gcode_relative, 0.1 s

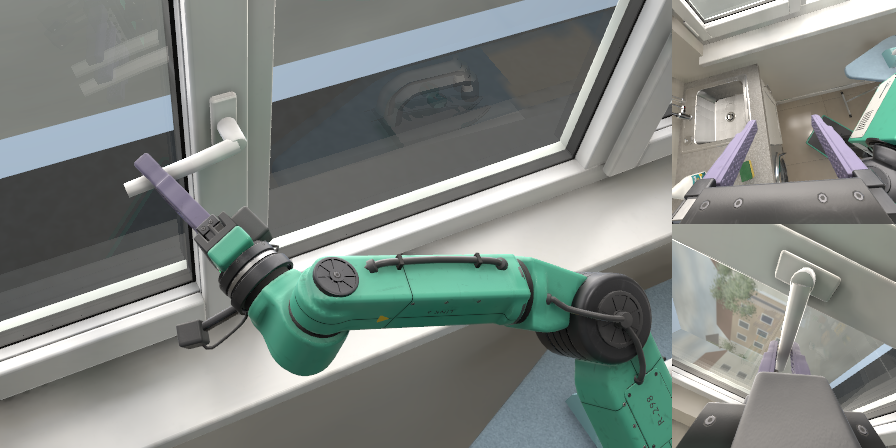R 691 -271 1503, 89 -43 13, -3 -35 -93, 18. L 279 216 1426, 43 -41 -80, -78 -62 -10, 80. Camera 388 223 2154, 13 -60 -79, -95 -32 8

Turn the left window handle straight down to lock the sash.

T1 G91 G1 X-2.4 Y-2.6 Z-7.8 A-3.9 B3.7 C-0.1 S0.4
